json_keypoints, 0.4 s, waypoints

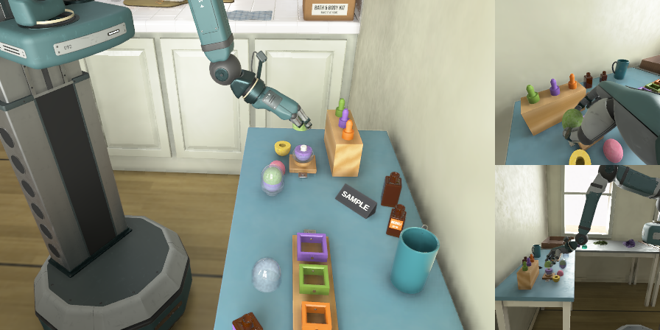R 606 281 110, 19 63 -75, 95 -30 -1, 23, tips 15 20 124, 15 72 125, 7 44 63. Camera 1026 -543 617, -48 67 -57, 82 57 -2
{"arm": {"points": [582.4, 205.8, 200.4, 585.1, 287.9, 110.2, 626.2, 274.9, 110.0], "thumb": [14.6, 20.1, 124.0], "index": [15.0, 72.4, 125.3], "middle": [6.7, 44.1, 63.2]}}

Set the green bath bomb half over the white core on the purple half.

{"arm": {"points": [606.5, 174.0, 180.7, 621.0, 253.1, 90.6, 647.5, 242.9, 90.3], "thumb": [15.4, 29.7, 122.3], "index": [16.1, 61.8, 123.5], "middle": [6.6, 44.1, 63.1]}}
